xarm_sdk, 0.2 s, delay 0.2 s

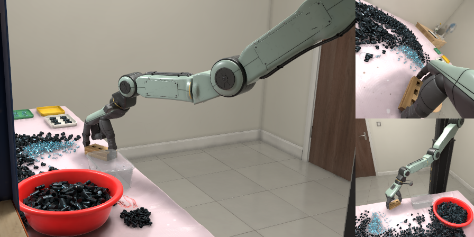R 464 -674 27, 0 -1 -100, 45 -89 1, 64, tips 19 -1 149, 19 112 150, 8 52 80, -13 49 71. Camera 940 744 556, -46 -85 -27, -88 47 3
arm.set_servo_cartesian([463.7, -673.6, 27.0, 179.4, 0.1, 26.6])
arm.set_gripper_position(474)
arm.move_thumb(19.4, -1.3, 149.0)
arm.move_index(19.5, 111.9, 150.5)
arm.move_middle(8.1, 52.2, 79.8)
arm.move_ring(-13.2, 49.1, 71.3)

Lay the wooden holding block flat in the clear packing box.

arm.set_servo_cartesian([464.9, -670.7, 78.1, 179.3, 0.0, 25.1])
arm.set_gripper_position(364)
arm.move_thumb(19.4, 16.7, 150.0)
arm.move_index(20.3, 94.8, 151.5)
arm.move_middle(8.1, 52.7, 77.0)
arm.move_ring(-13.2, 49.8, 68.8)
